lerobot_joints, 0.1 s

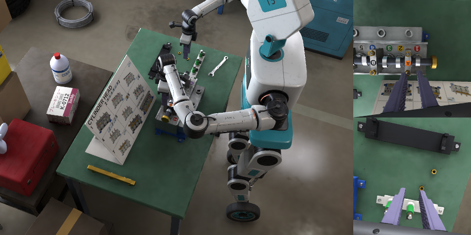R joints 72 70 -85 109 -99 82 -127, 408 -350 878, -1 0 -100, -22 -98 0, 32. L joints 91 20 -84 87 90 -96 -118, 484 59 1004, 1 0 -100, 10 99 0, 24. Torso joints 398. Base. Camera 401 1168 2517, 1 -56 -83, -100 -8 4
{"right_j1.pos": 72.3, "right_j2.pos": 69.7, "right_j3.pos": -84.8, "right_j4.pos": 109.2, "right_j5.pos": -99.3, "right_j6.pos": 81.7, "right_j7.pos": -127.5, "right_grip.pos": 25, "left_j1.pos": 90.9, "left_j2.pos": 19.6, "left_j3.pos": -84.0, "left_j4.pos": 86.9, "left_j5.pos": 90.1, "left_j6.pos": -96.2, "left_j7.pos": -118.5, "left_grip.pos": 18, "t1.pos": 397.9, "forward.pos": 0.0, "left.pos": 0.0, "turn_left.pos": 0.0}

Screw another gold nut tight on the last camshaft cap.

{"right_j1.pos": 68.6, "right_j2.pos": 71.7, "right_j3.pos": -86.0, "right_j4.pos": 107.2, "right_j5.pos": -101.1, "right_j6.pos": 76.9, "right_j7.pos": -126.6, "right_grip.pos": 25, "left_j1.pos": 90.5, "left_j2.pos": 24.1, "left_j3.pos": -83.4, "left_j4.pos": 88.3, "left_j5.pos": 89.8, "left_j6.pos": -96.8, "left_j7.pos": -101.5, "left_grip.pos": 35, "t1.pos": 397.6, "forward.pos": 0.0, "left.pos": 0.0, "turn_left.pos": 0.0}
